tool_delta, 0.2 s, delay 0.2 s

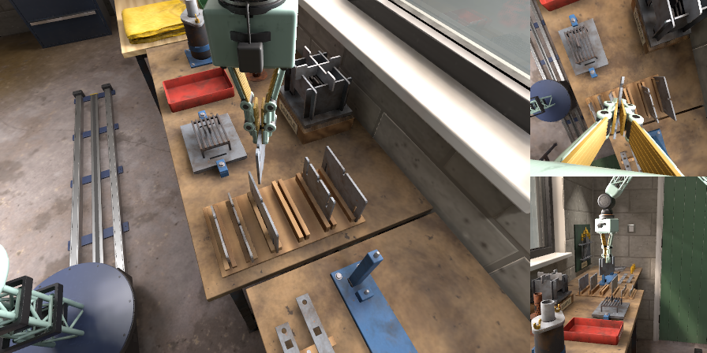R -20 389 396, 0 100 0, 100 0 -9, 4. Camera 1429, -2 81 59, 100 3 0

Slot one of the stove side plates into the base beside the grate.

R528464498500500534496
